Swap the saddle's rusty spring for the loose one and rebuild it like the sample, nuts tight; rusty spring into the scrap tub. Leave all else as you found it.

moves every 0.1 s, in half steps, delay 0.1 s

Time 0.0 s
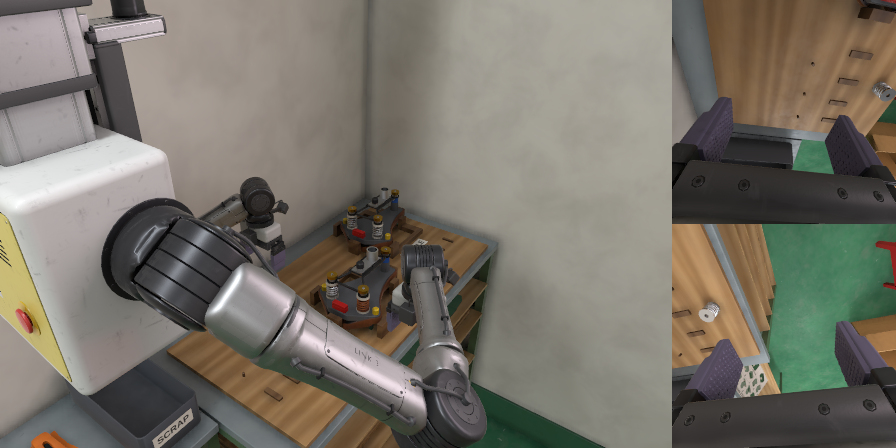C530 R542684447500600500579500439094e537644366 L454683515500600500579500438094e384665485

hold
R494500501 L505492505502500498500e498494510
R482500501 L512482512503500494500e495484526
R465500502 L522462524508500489500e496472544
R449498503500502500500 L530444536511500484500e496460558
R436498505 L539426544516500479500e497448571
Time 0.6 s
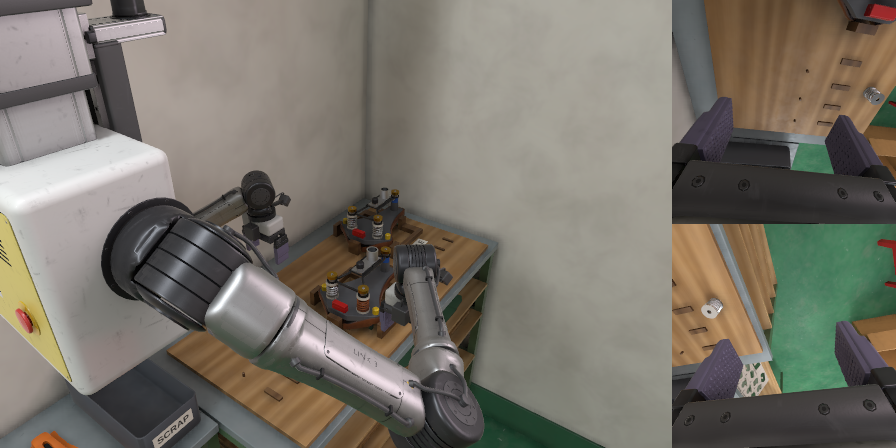C530 R538684447500600500579500438094e537645366 L457678518505600504579499438094e383662490

R426498505500502500500 L542416548516500477500e497440573
R503500505500500500500 L498500502500500500500
L500498500
hold
hold
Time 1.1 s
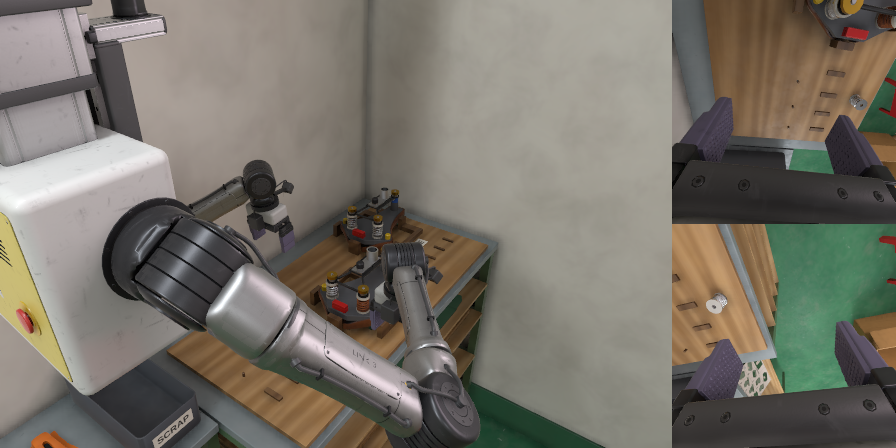C530 R534683447501600500578500438094e535646366 L461673521510599507578496438094e383658496

hold
hold
B506500493
B517501477
B532501458
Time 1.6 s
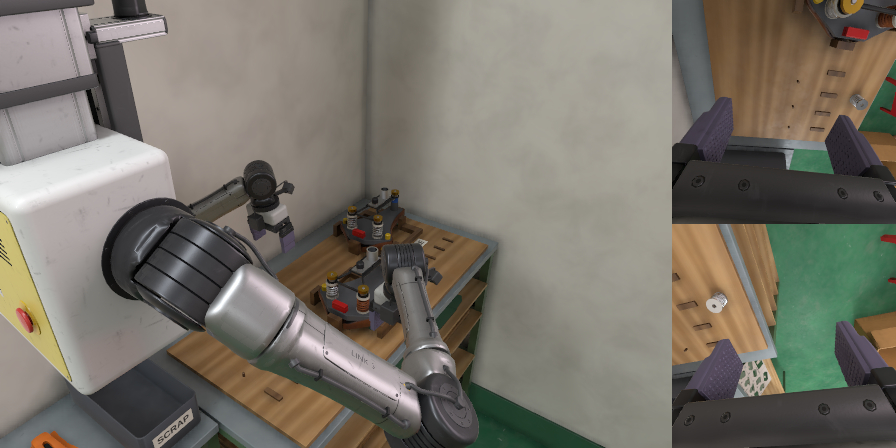C530 R534684447500600500578500437094e536646366 L462674521510599507578497437094e384658496

B543502443
B550505436
B549507436
B543508443
B532507456
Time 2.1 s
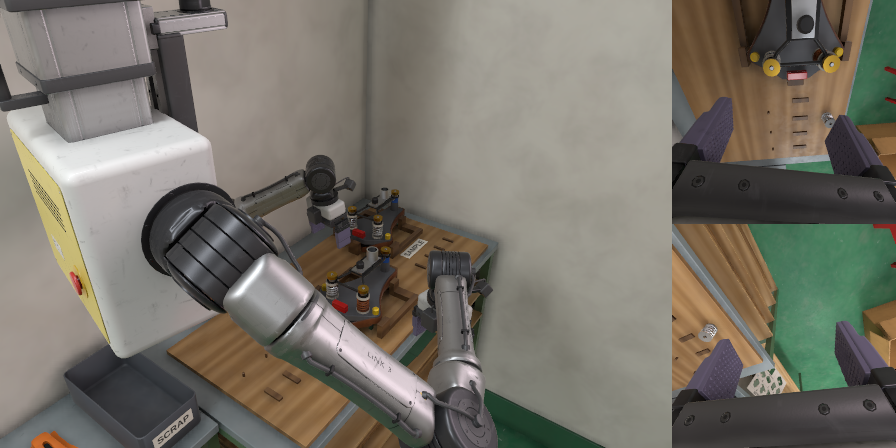C530 R554683441500600500565500424094e540646360 L497673527511599505565497424094e416658517

R496502497 B518504475
hold
hold
hold
hold
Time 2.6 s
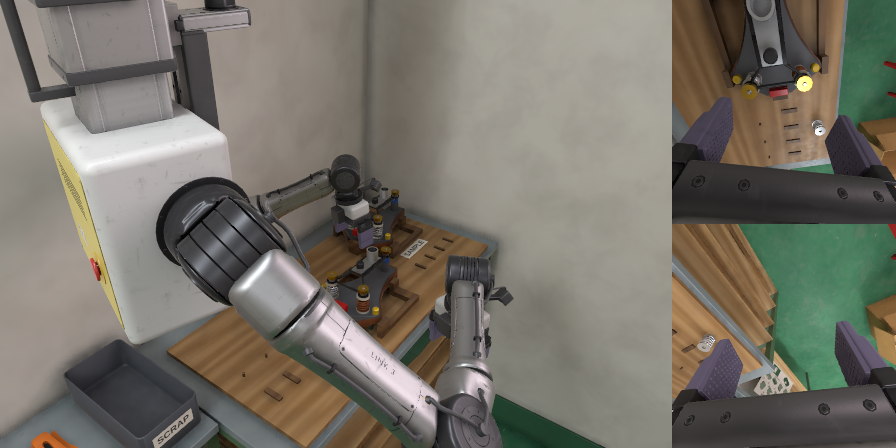C530 R561684437500600500558500419094e541646358 L511673527511599504558497419094e431658524

hold
hold
R489500504 L509488504501500496500e501488514
R478500508 L521472508502498490500e505478527
R461500515 L534448514503498482500e516474525
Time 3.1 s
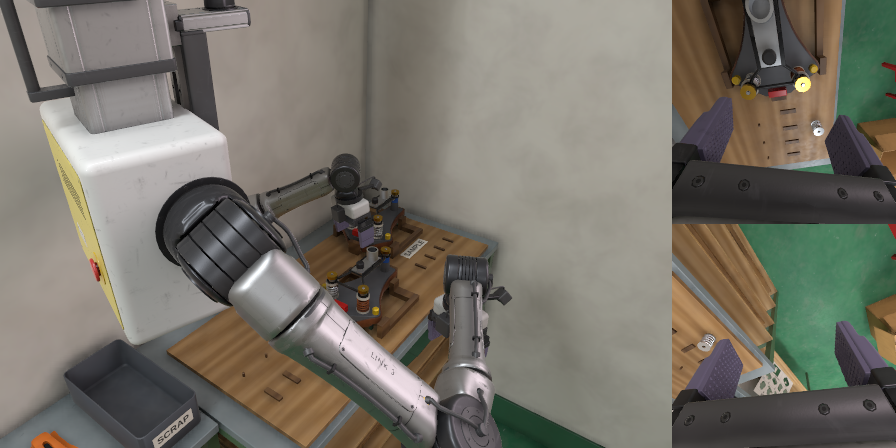C530 R560683437500600500558500419094e541646358 L513672527513599504558496419094e430657525

R446498519500502502500 L544430516502498476500
R435498521 L552414517503498472500
R429498524500502500500 L553408520503498470500
R426498527e496510520 L550402517504498468500
R424498525500502500500e504502521 L546400516504498468500
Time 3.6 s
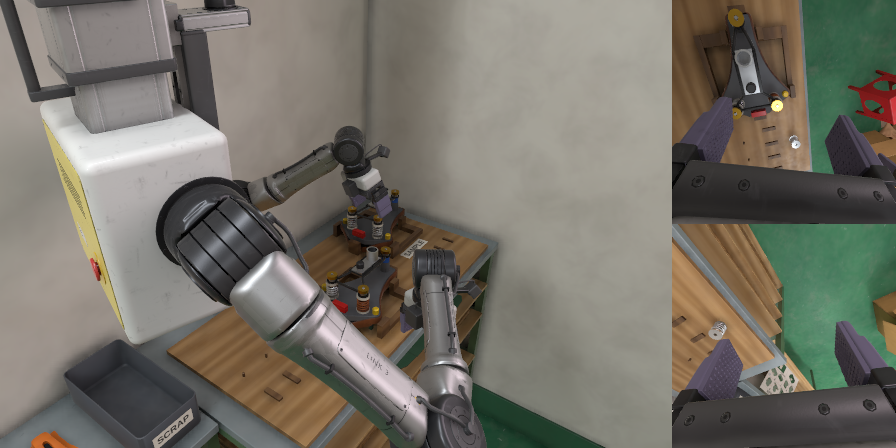C530 R545683442500600500557500418094e538651362 L525652532535593507558485420094e437651530

R428498526e510496524 L544398514504498468500
R426498525500502502500e505500529 L540396513504498468500
R424498527e506498534 L534394512504498468500
R424498527500502500500e503502537 L530394512503498470500
R426498525e505498540 L527392509501498470500
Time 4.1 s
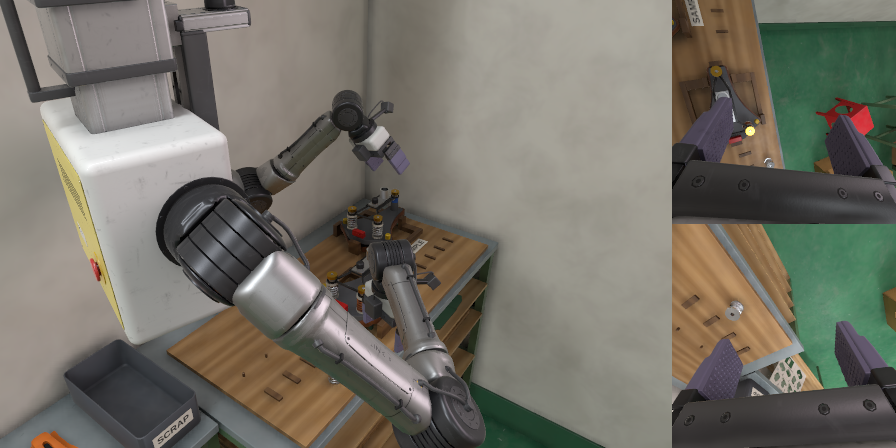C530 R526683449500600500556500417094e539651369 L535625535559580511553472420094e445643532

R426498525502502500500e510492545 L525390507502498468500
R426498525e508492548 L519388506504498468500
R426498525500502502500e503496553 L515390505504498468500
R429498524e498498555 L509388504502500468500
R437498521500502500500e501494553 L508390501502500468500
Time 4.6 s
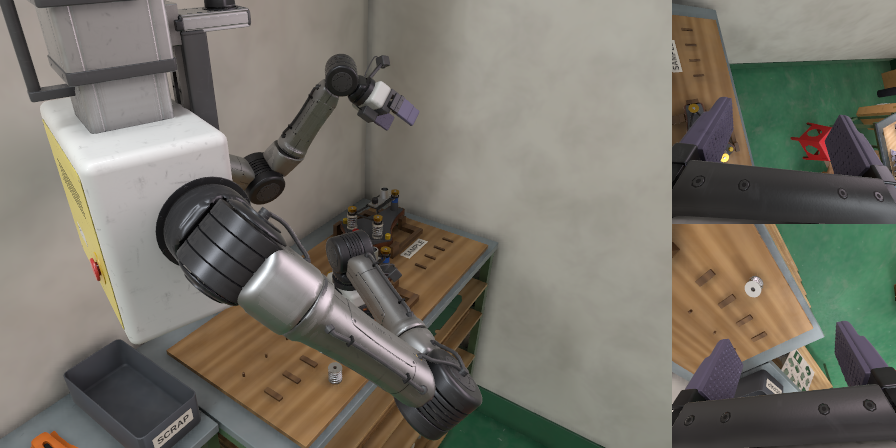C530 R507682455500600500554500416094e540650381 L540597537579560514545460420094e453634534

R448500517500502500500e502490545 L502394498503500470500
R459500515e498496536 L500406498503500474500
R472500511500502502500e497498526 L498426498502500480500
R481500507e501496518 L498452498501500486500
R491498503e504494511 L498476498499500492500
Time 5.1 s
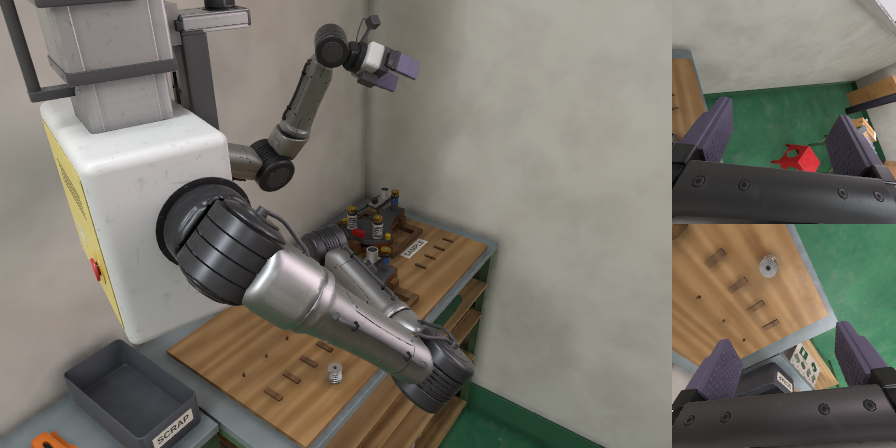C530 R495682459500600500553500415094e540649392 L540573537590541514535452419094e459626535

L498492500
hold
R500500500 L500500500
B500501501
B507503509
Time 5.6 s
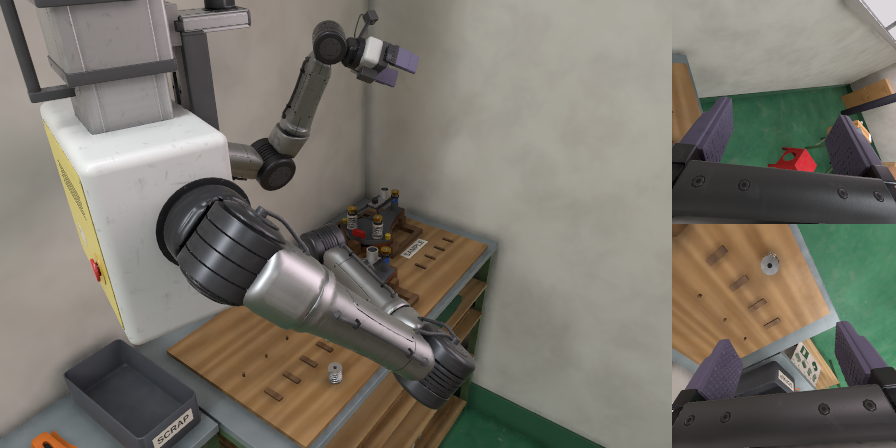C530 R495682460500600500553500415094e540648393 L540571537591539514533451419094e460625535

B521506523
B536511539
B549515552
B557515560
B559512562
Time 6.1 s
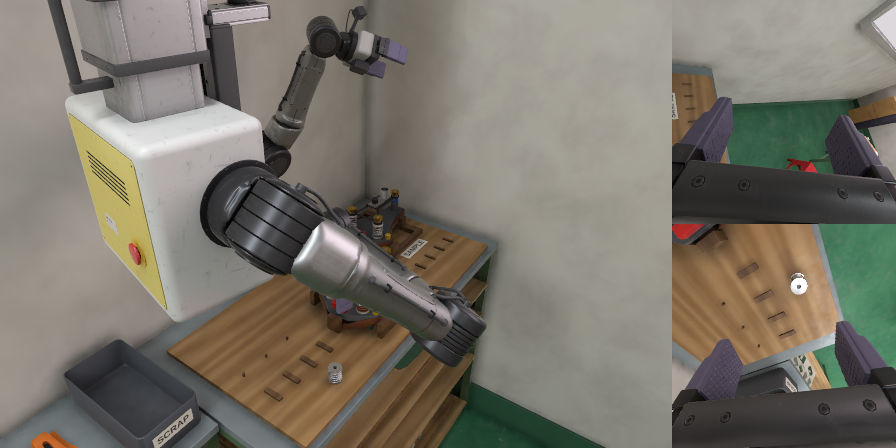C530 R498682480499600500563500422094e550648415 L534571562589539525543451424094e456625548

B555509558
B547506549
B534503536
B518501520
hold
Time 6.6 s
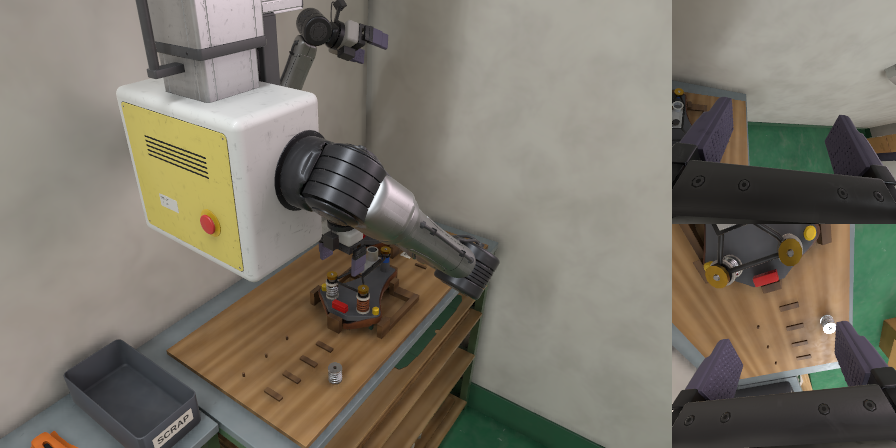C530 R504682510500600500575500434094e567648457 L525571597583539540555451432094e449626571

hold
hold
hold
hold
hold
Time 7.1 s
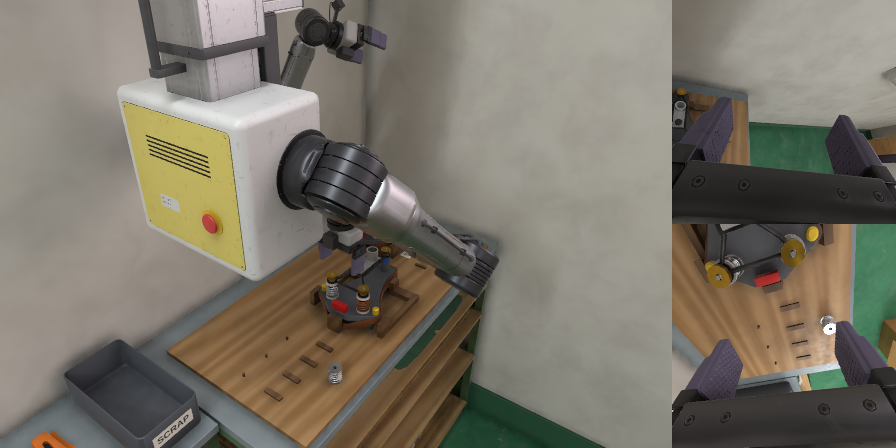C530 R504682510500600500575500434094e567648459 L525571596583539540556451433094e448625572

R504504501500510500460
R508510503500522500460
R511516506500530500460
R515520509500536500500
R520526512500540500460
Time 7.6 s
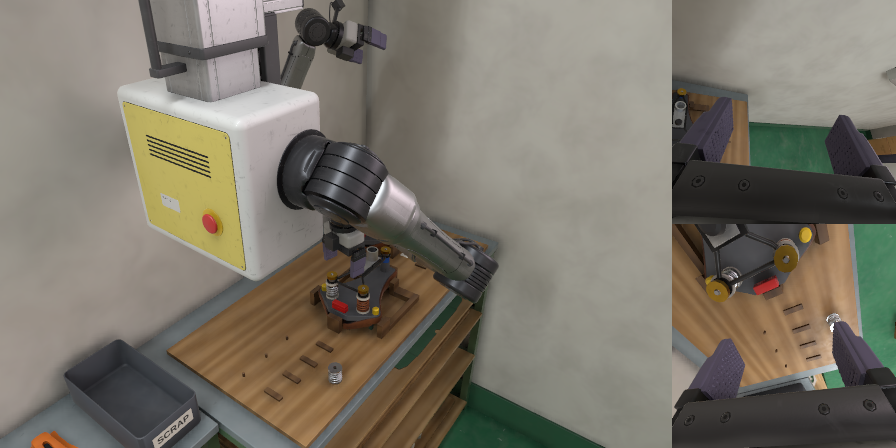C530 R505684511499600500564500423085e566650458 L525571597583539540556451433094e448625572

R524534512500540500461
R528536513500540498500
R530538516500540498500
R528536515500540500500
R524532512500538500500e495510485
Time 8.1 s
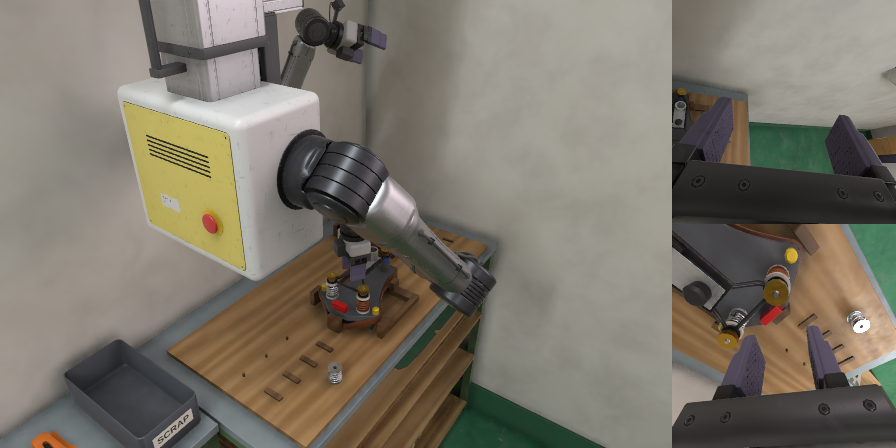C530 R512693514500600500532500405042e564654452 L525571597583539540556451433094e448625572

R521526510500538500500e494508487
R519524509500538500500e492512488
R515520509500540500500e488514488
R511516508502538500500e488514490
R507510505500534498500
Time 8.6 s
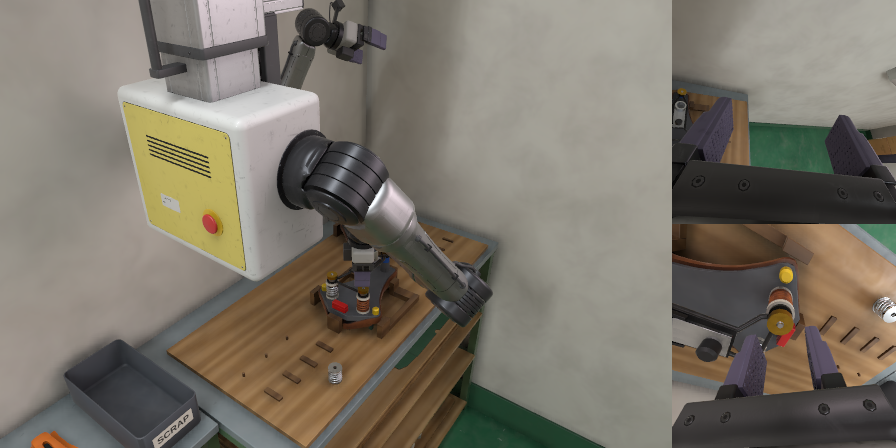C530 R517699517500600499498499400042e562657449 L525571597583539540556451433094e448626572

R506508503500528500500
R504504503500516500500
R502502500
hold
hold
hold
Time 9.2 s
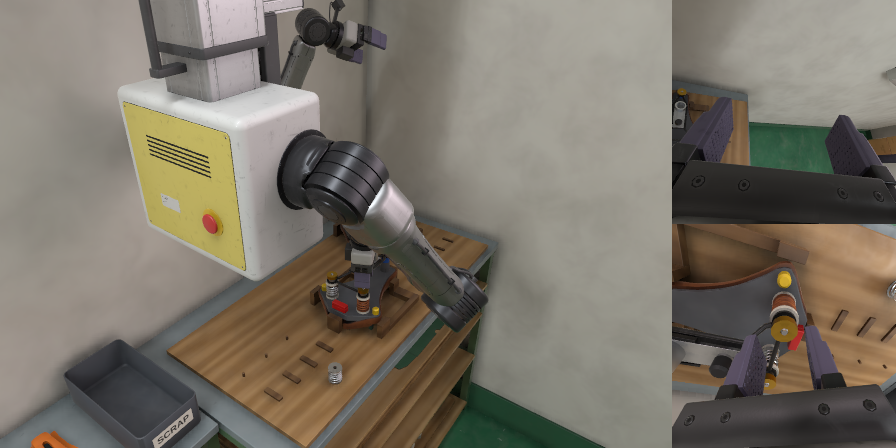C530 R518701517500600500482499402042e560659447 L525571597583539540556451433094e448625572

R500512500
R500522498
R500530498
R500530500
R500524502
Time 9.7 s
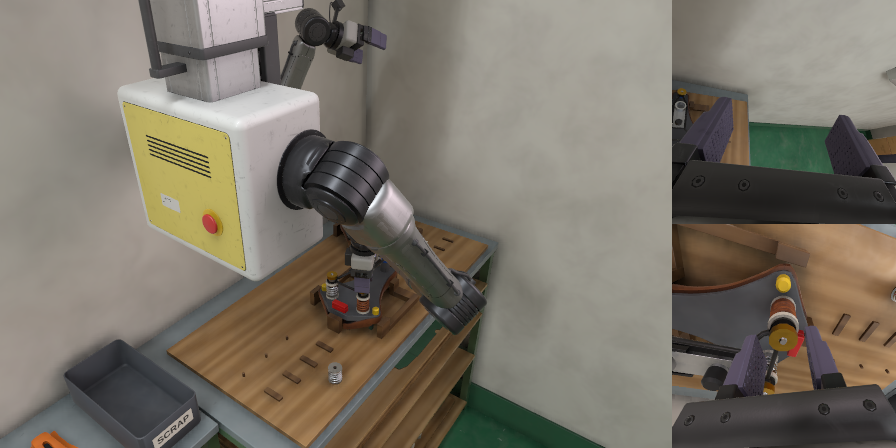C530 R518705517500600499482499402042e559660447 L525571597583539540556451433094e448625572

R498516500
R500508500
hold
hold
R500498500500500500474
hold
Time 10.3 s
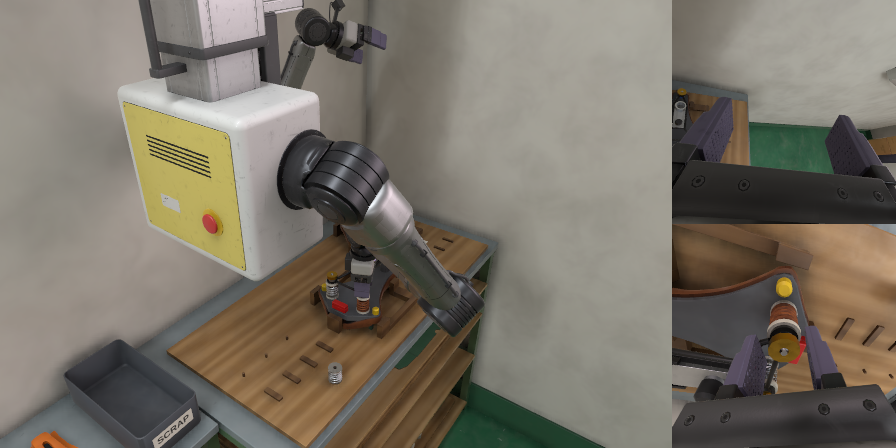C530 R518708517500600500482499402042e558661446 L525571597583539540556451433094e448625572

hold
hold
hold
hold
hold
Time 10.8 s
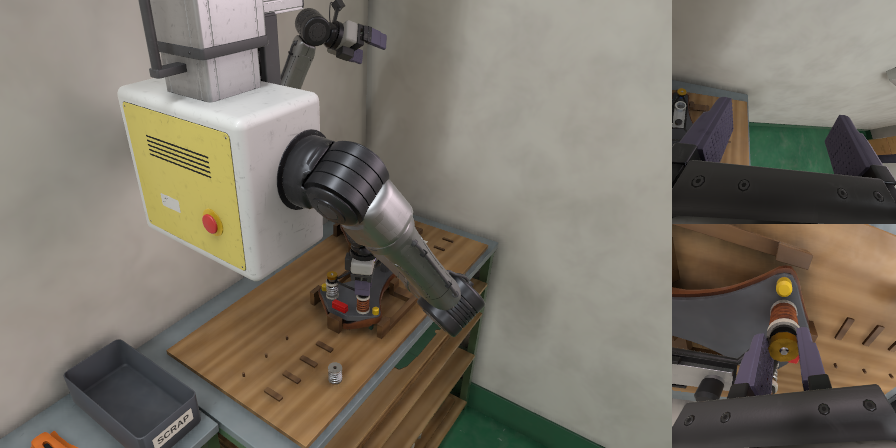C530 R518708517500600500482500402027e558661446 L525571597583539540556451433094e448625572

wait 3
R500500498
hold
hold
R498500498500456500500
R498500498500410500500e537466523
R498500498500384500500
R498500498502382500500
R498500498502384500500
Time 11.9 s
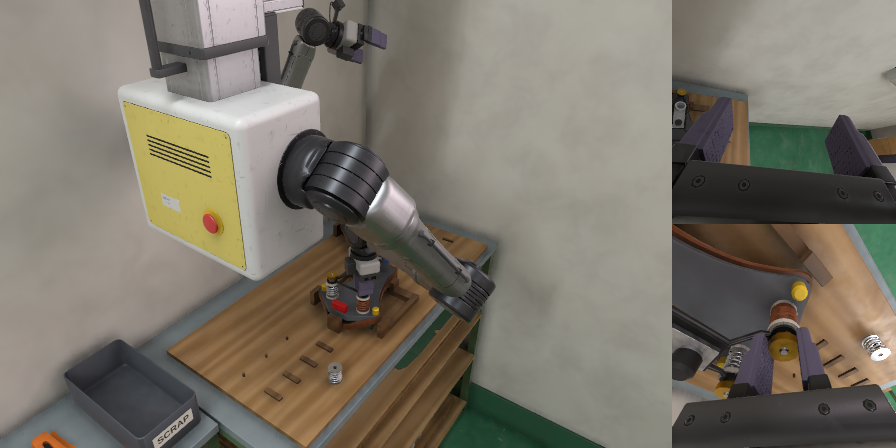C530 R518708517500600500532500405027e563655450 L525571597583539540556451433094e448625572

R498500498500384500500e533456530
R498500498500384500500
R498500498500384500500
R498500498500384500500
R500500498500384500500e520456534
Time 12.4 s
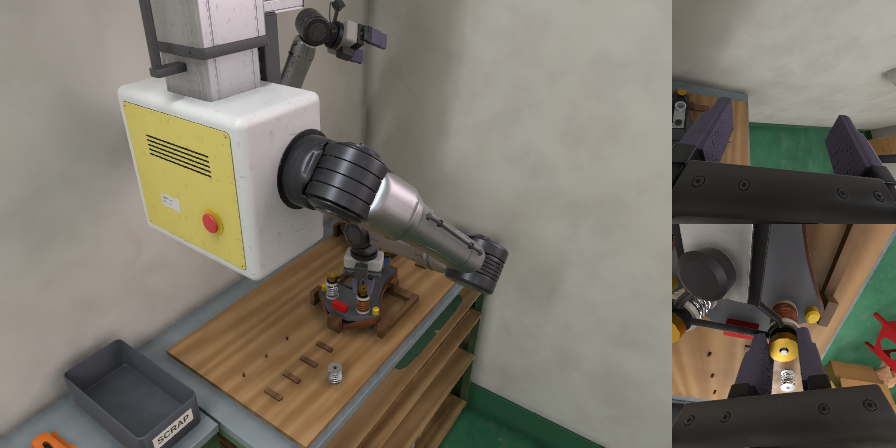C530 R518708517500600500599500489027e571645457 L525571597583539540556451433094e448625572

R500500498500384500500
R500500498500384500500
R500500498500384500500
R500500498500384500500
R500500498500384500500e507456538
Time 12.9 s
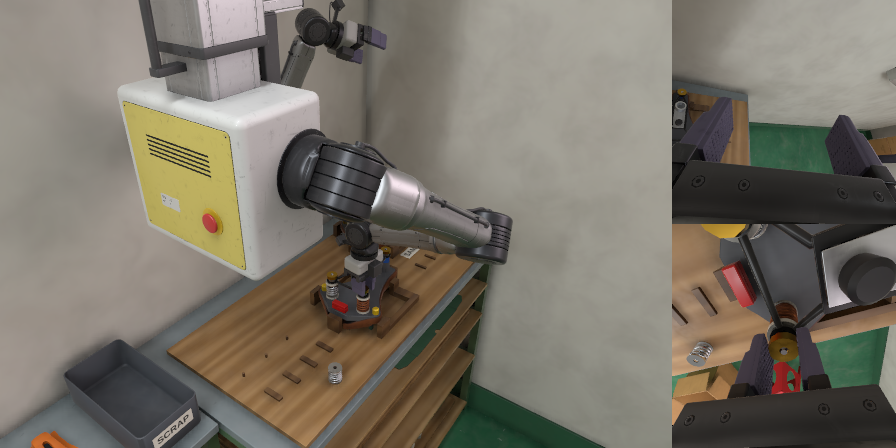C530 R518708517500600500569500573027e575635465 L525571597583539540556451433094e448625572

R500500498500384500500
R500500498500384500500
R500500498500384498500
R500500498500384498500
R500500498500384500500e495456538
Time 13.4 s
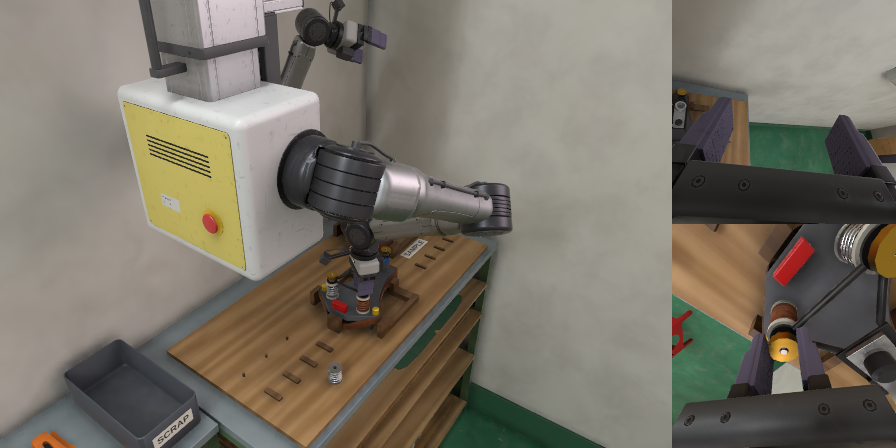C530 R518708517500600500464500593027e576624474 L525571597583539540556451433094e448625572

R500500498500384500500
R500500498500384500500
R500500498500384500500e491472525
R500500498502384500500e495480515
R500500498502384500500e499494504
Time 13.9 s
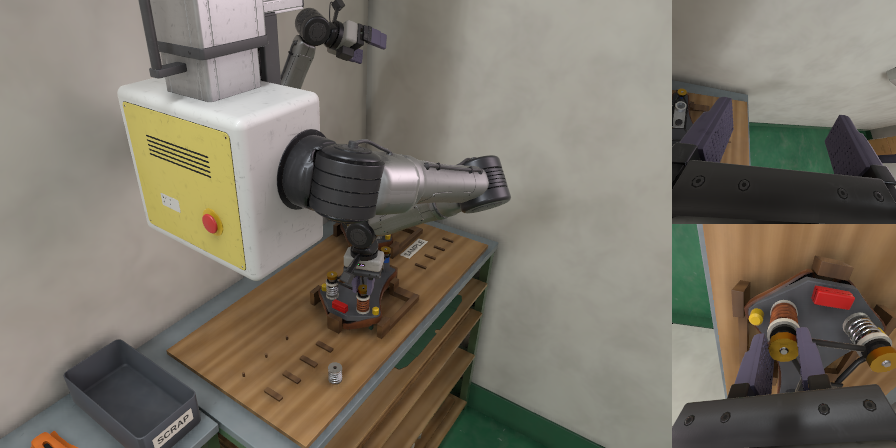C530 R518708517500600499401500517027e575614483 L525571597583539540556451433094e448625572

R500500498500384500500
R500500498500384500500
R500500498500392500510
R500500498500430500509
R500500498500472500500
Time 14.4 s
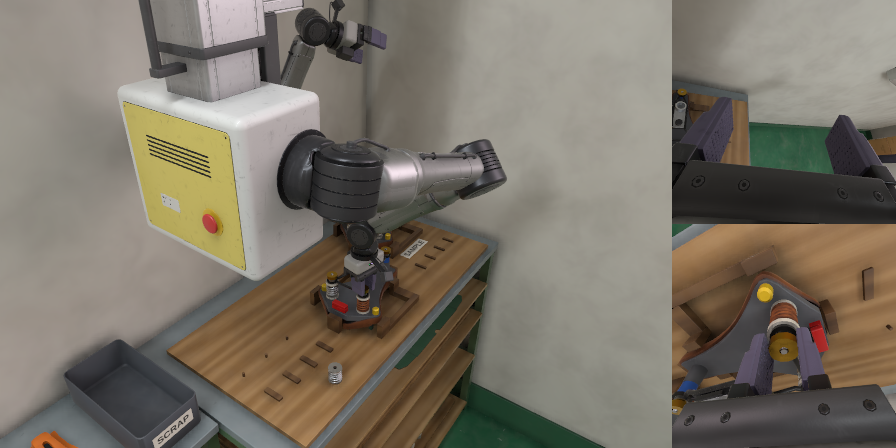C530 R518708517500600500431500428027e572608488 L525571597583539540556451433094e448625572

hold
hold
R498500502
R498500502500508500500
R498500500500546500500
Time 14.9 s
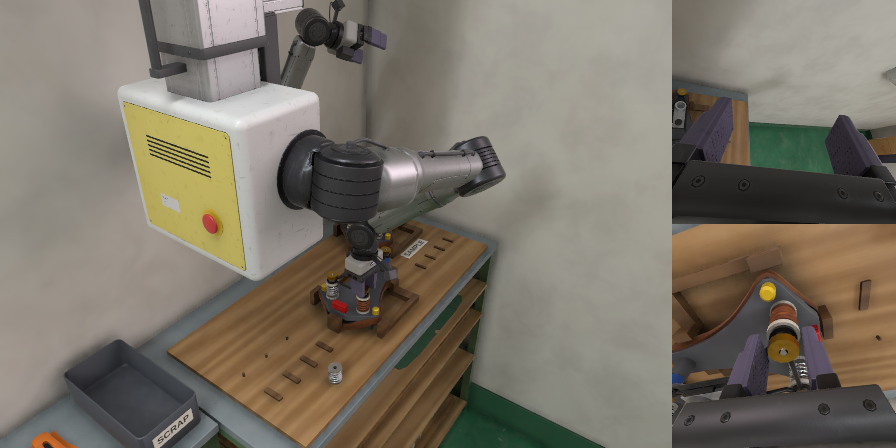C530 R518708517500600500435500424036e572607489 L525571597583539540556451433094e448625572

R500500500500588500500
R500500500500610500500
R500500500500614500500
R500500500500616500500
R500502500500616500500
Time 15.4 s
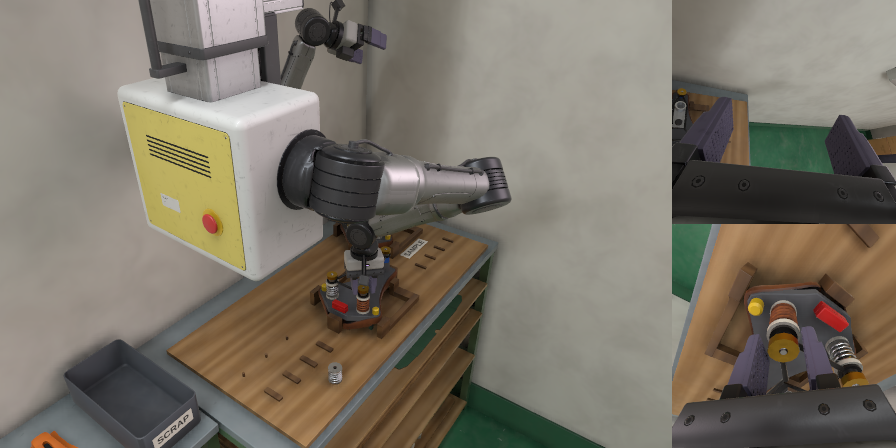C530 R518708517500600500401499485036e575615482 L525571597583539540556451433094e448625572

R500502500500616500500
R500500500500616498500
R500500500500616498500
R500500502500616500500
R500500500500616500500
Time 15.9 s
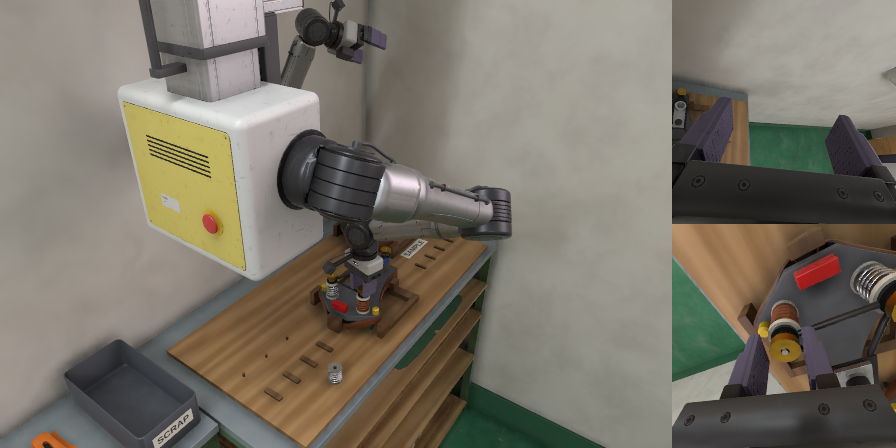C530 R518708517500600500445500583036e576626473 L525571597583539540556451433094e448625572

R500500500500616500500
R498500500500616500500
R500502500500616500500e491538470
R500500500500614500500
R500500500500614500500
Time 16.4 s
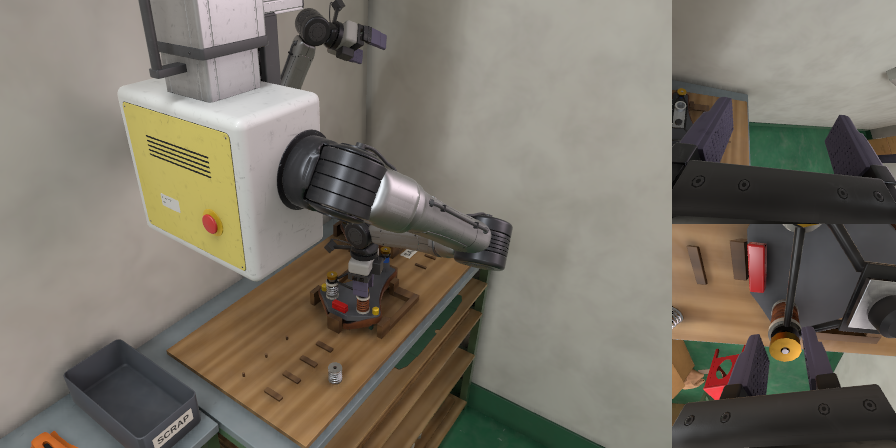C530 R518708517500600500543500590036e575637464 L525571597583539540556451433094e448625572

R500500500500616500500
R500502500500616500500
R500502500500616500500e479536472
R500500500500616500500
R500500500500616500500
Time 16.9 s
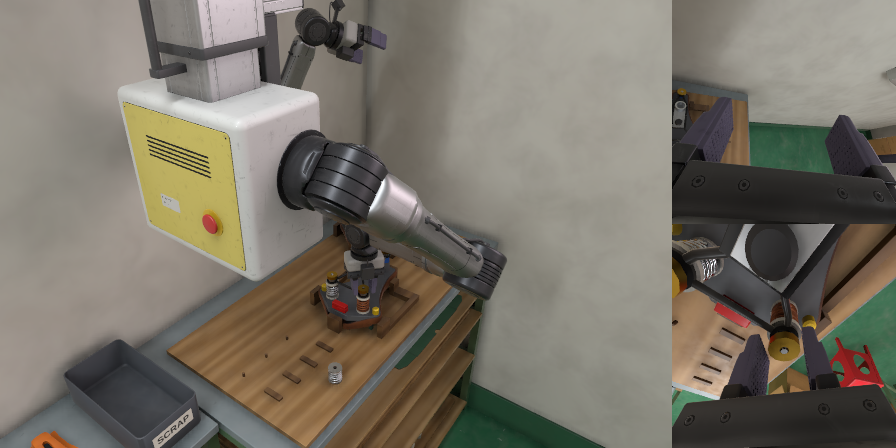C530 R518708517500600500598500520036e570647456 L525571597583539540556451433094e448625572

R498500500500616500500
R498500500500616500500
R500500500500616500500e464536473
R500500500500616500500
R500500500500614500500
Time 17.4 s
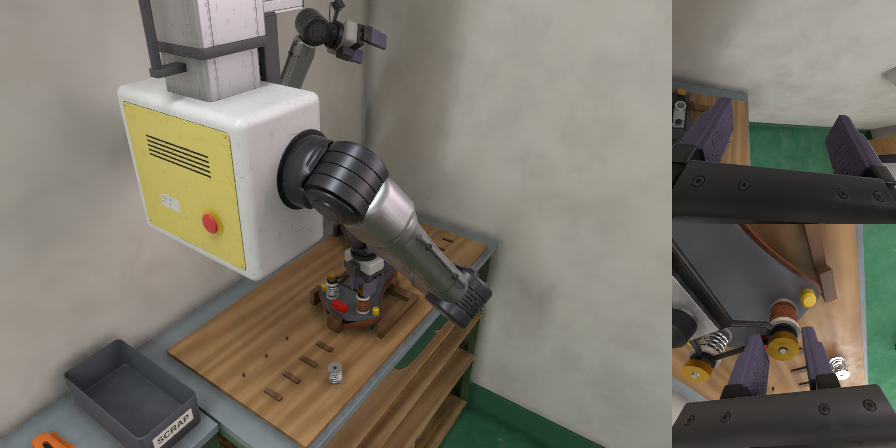C530 R518708517499600500560500420036e562657448 L525571597583539540556451433094e448625572

R500502500498614500500
R500500500498608500500e453534479
R500500500500570498500
R500500500500528498500
hold
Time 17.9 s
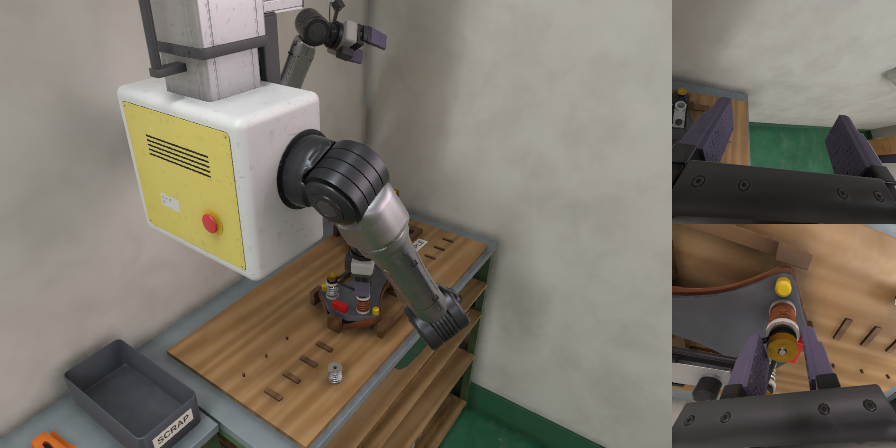C530 R518708517500600500482500402036e551666442 L525571597583539540556451433094e448625572

R500500500500500500480
hold
hold
hold
hold
hold
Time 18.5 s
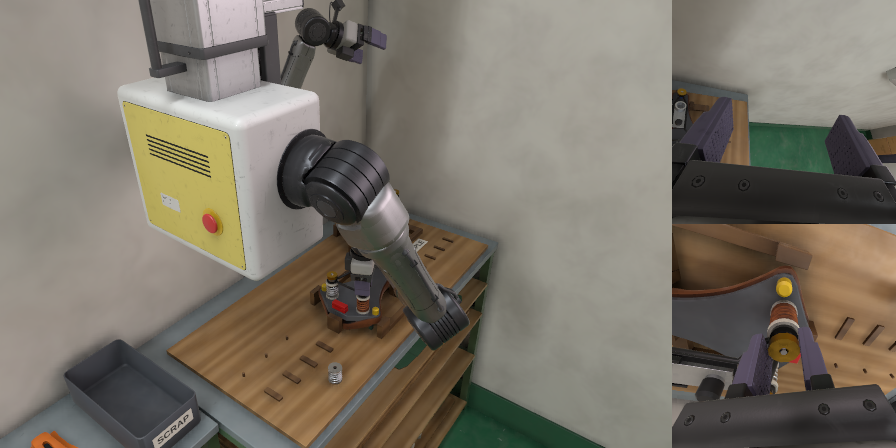C530 R518708517500600500482500402029e551666442 L525571597583539540556451433094e448625572

hold
hold
R498500500500454500500
R498500500500408500500
R498500500500384500500e554460526
R498500500500384500500
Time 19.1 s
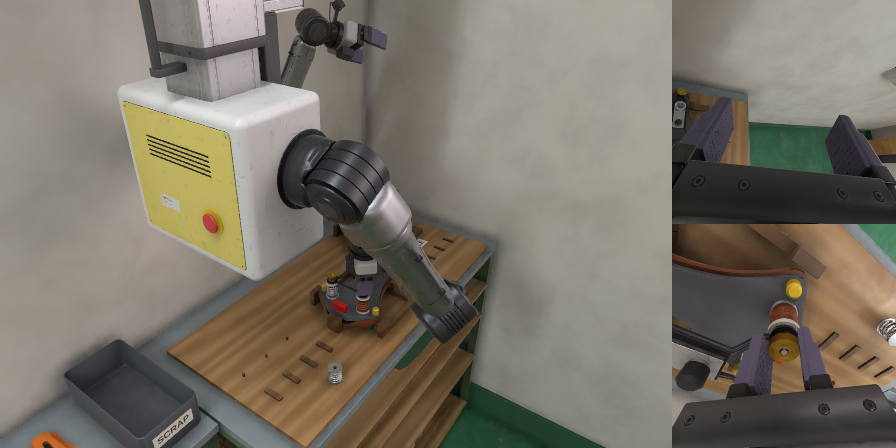C530 R518708517500600500522500402028e554663444 L525571597583539540556451433094e448625572

R500500498500384500500
R500500498500384500500
R500500498500384500500e539458529
R500500498500384500500
R500500498500384500500
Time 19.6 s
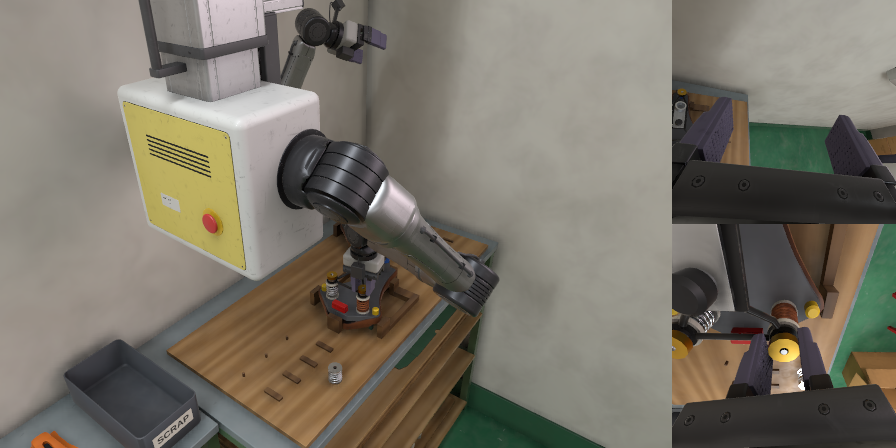C530 R518708517500600500591500459028e566653451 L525571597583539540556451433094e448625572

R500500498500384500500
R500500498500384500500
R500500498498384500500e524456535
R500500498498386500500
R500500498500386500500
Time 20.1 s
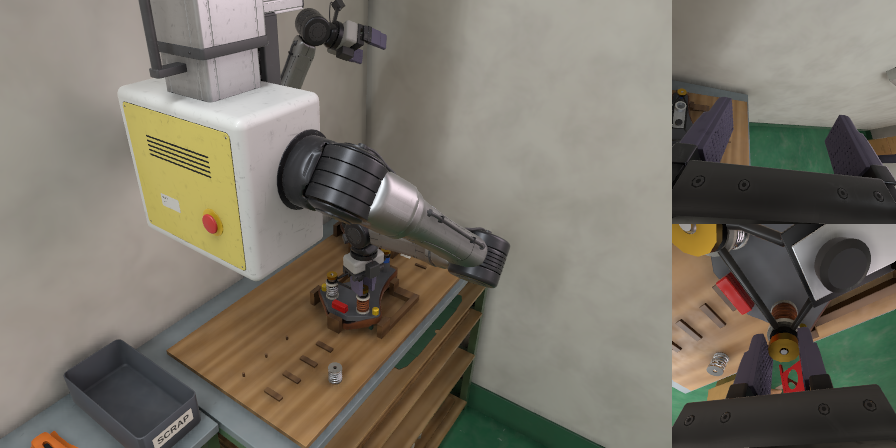C530 R518708517500600500576500565028e572643459 L525571597583539540556451433094e448626572

R500500498500384500500
R500500498500384500500
R502500498500384500500e510454536
R502500498500384500500
R502500498500384498500
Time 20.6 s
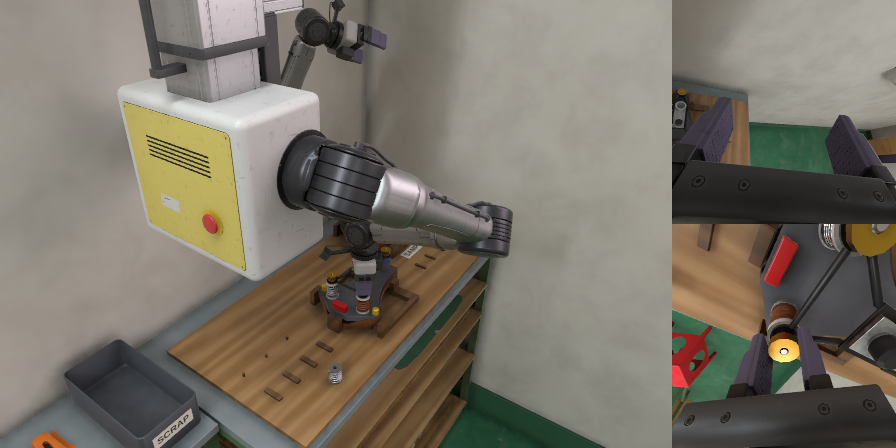C530 R518708517499600500484500599028e576632467 L525571597583539540556451433094e448625572

R502500500500384498500
R502500500500384500500
R500500500500384500500
R500500500502384500500
R500500500502382500500e493452539
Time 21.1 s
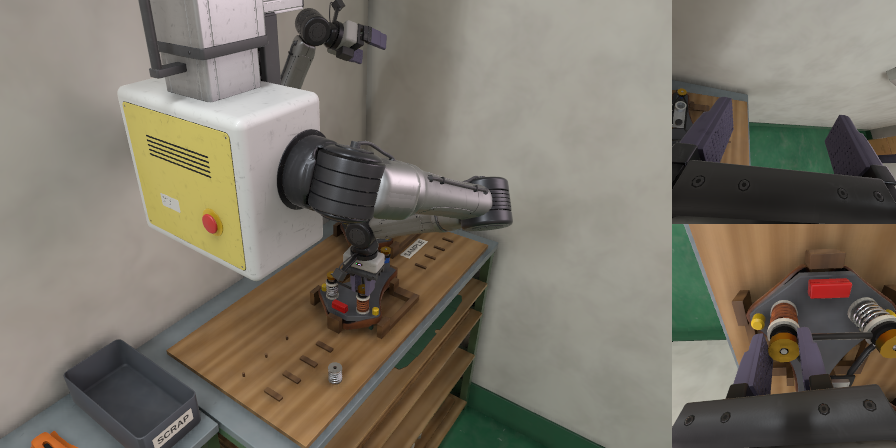C530 R518708517500600499407500537028e576622476 L525571597583539540556451433094e448625572

R500500500500382500500
R500500500500384500500
R500500500500384500500
R500500500500392500510
R500500500500430500508
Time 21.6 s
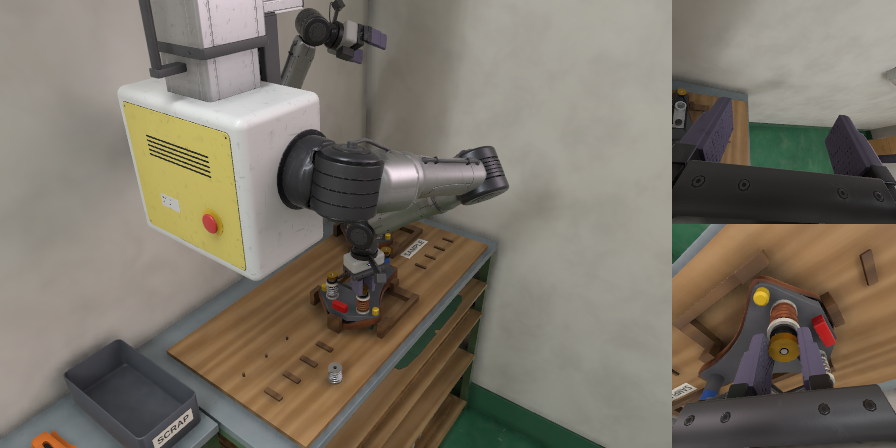C530 R518708517500600500421499439028e574611486 L525571597583539540556451433094e448625572

hold
hold
R500500500500508500500
R500500500500546500500
R500500500500588500500
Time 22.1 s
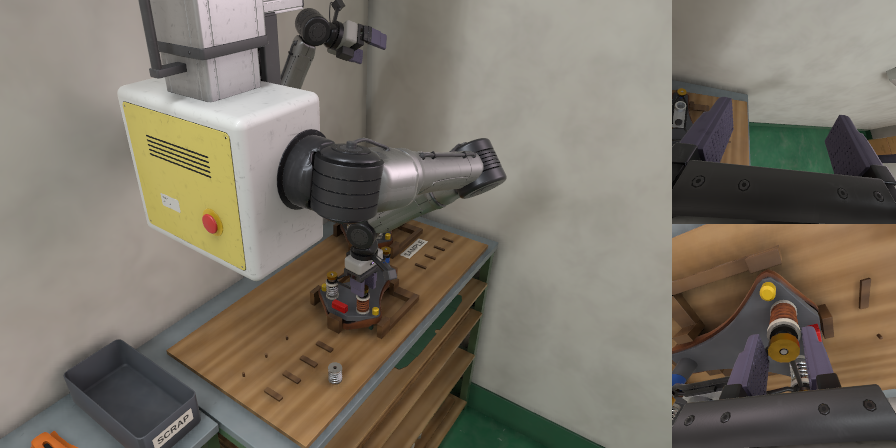C530 R518708517500600499432499427036e572608488 L525571597583539540556451433094e448625572

R500500500500610500500
R500500500500616498500
R500500500500616498500
R498500500500616500500
R500500500500616500500
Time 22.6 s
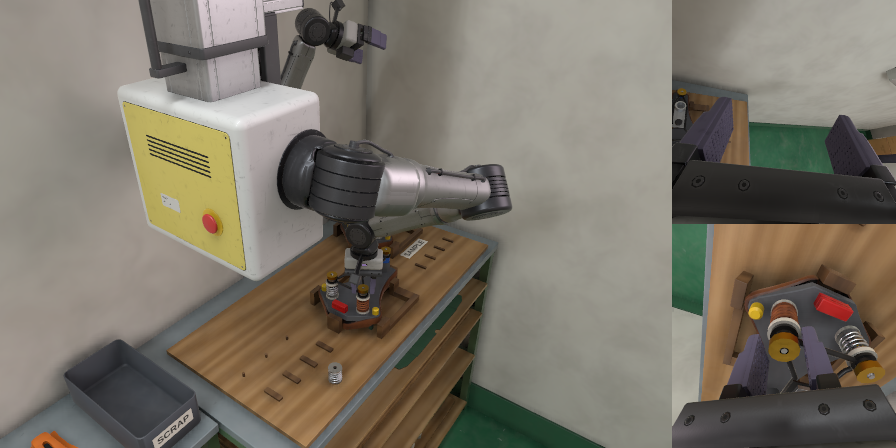C530 R518708517500600500401500516036e576617480 L525571597583539540556451433094e448625572

R500502500500616500500
R500502500500616500500
R500500500500616500500e499536469
R500500500500616500500
R500500502500614500500
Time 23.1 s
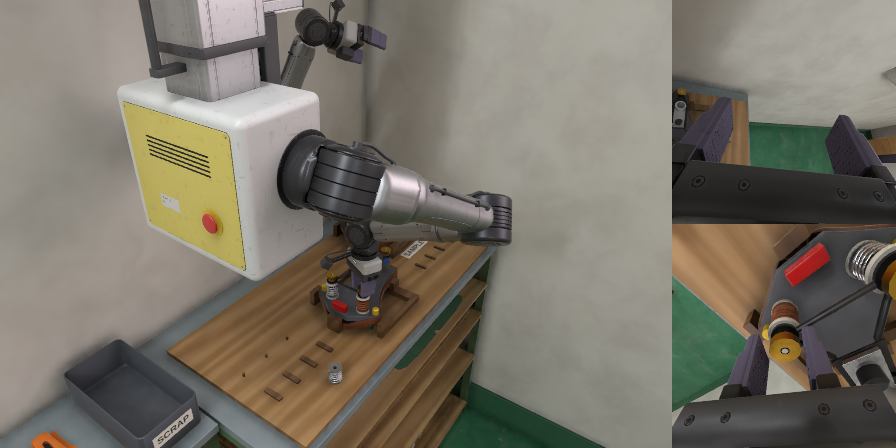C530 R518708517500600500463500593036e577628471 L525571597583539540556451433094e448625572

R500502500500616500500
R500500500500616498500
R500500498500616498500
R498500500500614500500e487536471
R500502500500616500500
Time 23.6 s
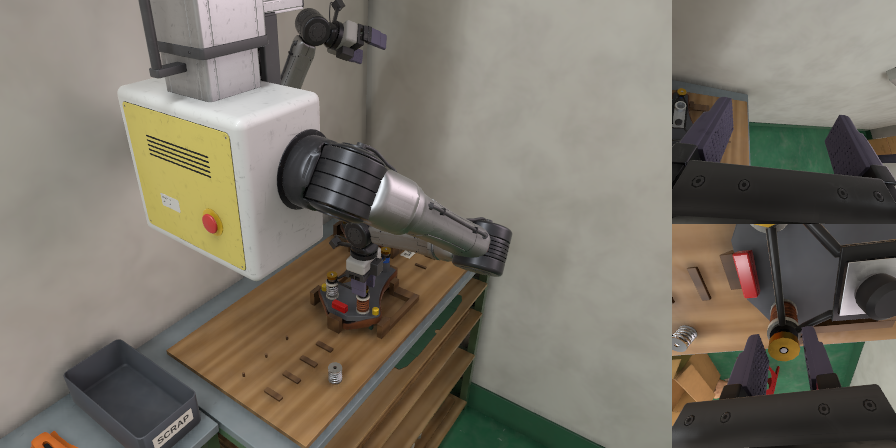C530 R518708517500600500560500580036e574639462 L525571597583539540556451433094e448625572

R500500500500616500500
R500500500500616500500
R500500500500616500500
R500500500500616500500e474538473
R498502500500616500500
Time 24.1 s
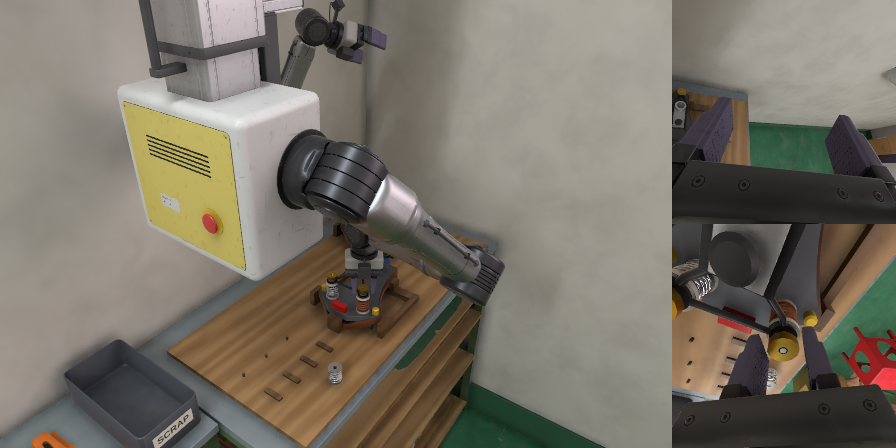C530 R518708517500600500600500500036e569649454 L525571597583539540556451433094e448625572

R500500500500614500500
R500500500500614500500
R500500500500616500500e462536475
R498500500500616500500
R500500500500616500500
